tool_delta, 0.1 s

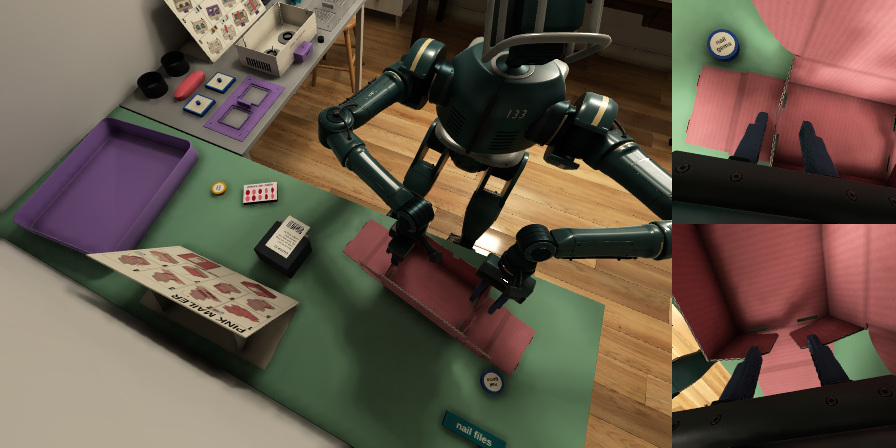R 148 853 357, 0 100 -1, -63 -1 -77, 54. L 328 829 215, -26 90 -34, -77 2 64, 38. Base. Camera 1720, -3 88 47, 100 4 0

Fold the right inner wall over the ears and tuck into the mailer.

R500499507501500500501 L501501502500500500500 B500500500
